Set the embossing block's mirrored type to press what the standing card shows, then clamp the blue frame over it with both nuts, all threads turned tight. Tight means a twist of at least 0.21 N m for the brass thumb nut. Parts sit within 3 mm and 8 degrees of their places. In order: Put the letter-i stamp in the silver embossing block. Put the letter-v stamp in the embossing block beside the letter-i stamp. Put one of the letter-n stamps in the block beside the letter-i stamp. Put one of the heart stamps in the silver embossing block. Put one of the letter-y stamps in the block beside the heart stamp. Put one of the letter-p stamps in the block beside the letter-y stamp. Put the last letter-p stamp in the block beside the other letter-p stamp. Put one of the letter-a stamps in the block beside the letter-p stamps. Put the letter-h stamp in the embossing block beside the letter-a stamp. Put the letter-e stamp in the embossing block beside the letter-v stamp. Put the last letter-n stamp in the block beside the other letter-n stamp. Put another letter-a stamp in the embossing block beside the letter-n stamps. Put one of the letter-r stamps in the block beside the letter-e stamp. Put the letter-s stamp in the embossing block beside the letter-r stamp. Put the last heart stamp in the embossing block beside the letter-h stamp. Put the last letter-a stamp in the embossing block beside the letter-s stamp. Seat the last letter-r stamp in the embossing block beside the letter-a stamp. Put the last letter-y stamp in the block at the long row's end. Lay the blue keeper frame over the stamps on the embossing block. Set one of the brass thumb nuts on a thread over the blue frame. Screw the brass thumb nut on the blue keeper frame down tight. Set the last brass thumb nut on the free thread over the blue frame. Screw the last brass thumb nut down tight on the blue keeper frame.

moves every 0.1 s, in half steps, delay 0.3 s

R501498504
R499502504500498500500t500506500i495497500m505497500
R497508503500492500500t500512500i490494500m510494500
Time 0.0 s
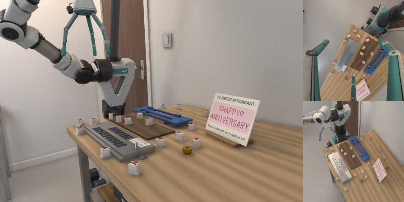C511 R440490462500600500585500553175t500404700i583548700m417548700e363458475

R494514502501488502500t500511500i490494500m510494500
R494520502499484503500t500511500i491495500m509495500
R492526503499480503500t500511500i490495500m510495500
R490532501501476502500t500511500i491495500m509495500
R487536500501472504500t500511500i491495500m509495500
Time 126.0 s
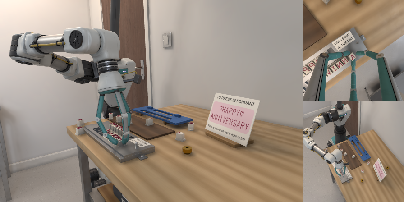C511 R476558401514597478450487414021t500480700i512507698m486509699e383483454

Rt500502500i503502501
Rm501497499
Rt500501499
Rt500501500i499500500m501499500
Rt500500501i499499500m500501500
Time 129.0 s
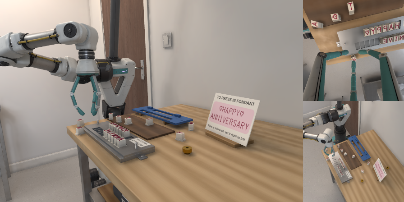C511 R434547458496600496489496401039t500474700i522513699m478513700e348486470

R474534541508492506500
R490530520
R498518507
R501506502
hold
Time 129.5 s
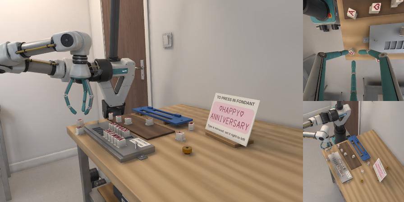C511 R422551474490599505500505400039t500474700i522513699m478513700e342492474

hold
hold
R501508502
R500520500
R498528501
R501530502
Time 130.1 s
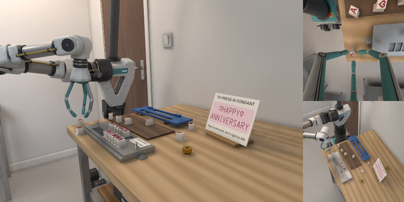C511 R422554474489599506501507400039t500474700i522513699m478513700e342493474

R501524502
R501520502
hold
hold
hold
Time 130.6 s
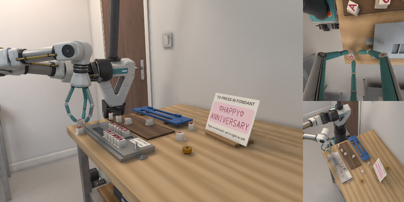C511 R421560474489599506501507400039t500474700i522513699m478513700e341495474

hold
Rt500506500i496498500m505497500
hold
Rt500505500i496498500m504497500
Rt500503499i496498499m504497499
R501488504t500509497i490494497m510494496
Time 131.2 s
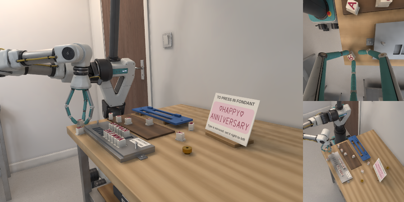C511 R421561474489599506501507400032t500478700i520512699m481512700e341495474

R501472504t500510497i489493497m512493496
R504450501497508499500t500508498i493496498m509493497
R507428495496518499500t500505499i501500500m504491498
R512426487493538498500t500503499i504502501m501492499e505474502
R518442479490562497500t500502500i505503502m500493500e503476503
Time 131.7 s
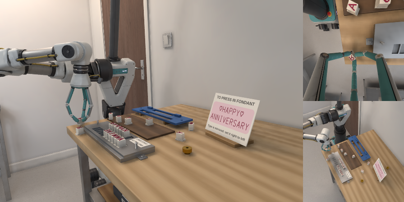C511 R422557474489599506499506400016t500483699i508504696m487512699e341494474

R524464472487582494500t500502500i505503502m500495500
R527484467487592494500t500502500m500496499
R529494467488594491500t500502500i503502501m501498499
R529496467490596491500t500501499
R529496469490596489500
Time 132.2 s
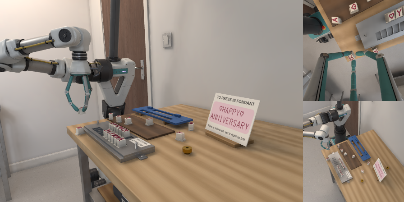C511 R425547469494600503460500408023t500482700i514508699m484510700e343490474

R529498467492596488500t500501500i501501500
R529498467493596487500t500502500m503498499
R529498467495596487500t500504499i497498499m505497498
R529498467497596484500i497498499m504497499
R529498467498596484500t500503499i499499499m503497499
